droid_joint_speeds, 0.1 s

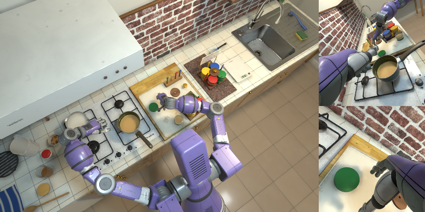R joints 105 36 -78 94 50 -81 64, 611 -124 94, -1 -1 -100, 99 -11 -1, 85, tips 15 -4 125, 24 96 125, 6 96 125, -10 41 66. L joints 148 47 -119 46 -30 91 109, 558 333 300, 0 -10 -100, -31 95 -9, 0, tips 65 -95 80, 23 -80 105, 5 -84 111, -13 -79 106. Torso joints 441. Base. Camera 114 193 1411, 34 -20 -92, -51 -86 1

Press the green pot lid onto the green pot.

[-0.09, -0.49, -0.03, -0.58, -0.05, 0.29, -0.30, 0.11, 0.000, 0.000, 0.000, 0.000, 0.000, 0.000, 0.000, 0.000, 0.000, 0.000, 0.000, 0.000, 0.00, 0.00, 0.00, 0.01, 0.00, 0.00, 0.01, 1.00, 0.000, 0.000, 0.000, 0.000, 0.000, 0.000, 0.000, 0.000, 0.000, 0.000, 0.000, 0.000, 0.000, 0.000, 0.000, 0.00]
